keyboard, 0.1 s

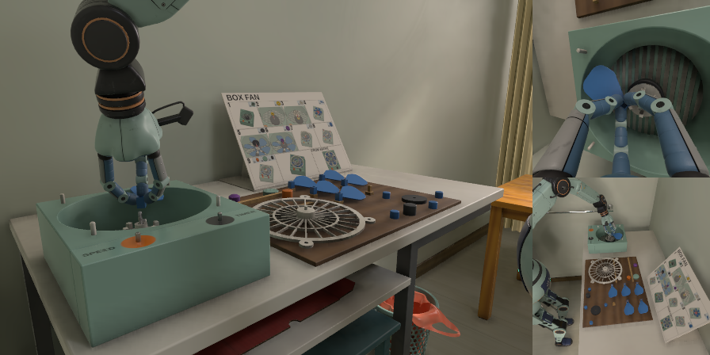R -203 150 569, -5 91 41, 11 42 -90, 6, tips 0 -6 146, 11 6 146, -12 7 147. Base. Camera 255, 0 22 98, 100 2 0

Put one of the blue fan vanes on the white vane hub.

> f2 x6 middle 1 1 0
